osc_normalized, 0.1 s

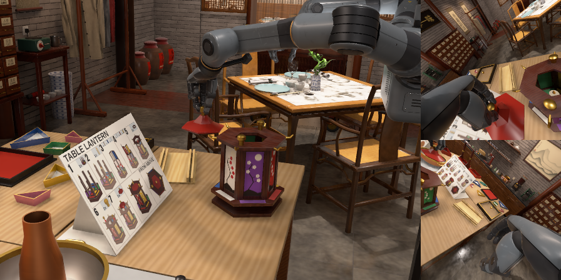R 481 -433 400, 0 0 -100, 94 34 0, 41, tips 17 18 123, 26 75 125, 6 75 125, -13 40 66. L 627 210 350, 0 0 -100, -68 74 0, 12, tips 16 -33 123, 25 -62 125, 6 -61 124, -14 -42 57. Base. Camera 287 1460 712, 23 -91 -33, -97 -26 3

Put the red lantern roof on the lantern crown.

[0.000, 0.000, 0.000, 0.000, 0.000, 0.000, 0.14, 0.000, 0.000, 0.000, 0.000, 0.000, 0.000, 0.000, 0.000, 0.000, 0.000, 0.000, 0.000, -0.096, -0.120, 0.000, -0.012, -0.008, -0.064, 1.00, 0.000, 0.000, 0.000, 0.000, 0.000, 0.000, 0.000, 0.000, 0.000, 0.000, 0.000, 0.000, 0.000, 0.000, 0.000]
